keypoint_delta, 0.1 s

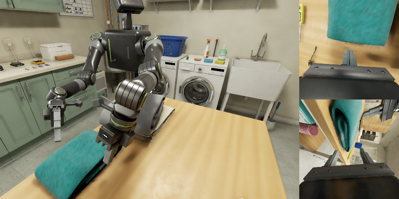R -335 365 424, 41 30 -86, 33 -93 -17, 69. L -115 354 301, -34 93 -15, 42 29 86, 0. Camera 427, 1 46 89, 100 -2 0

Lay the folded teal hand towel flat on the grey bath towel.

R500501500500499500499498500 L512509502484494501487490491
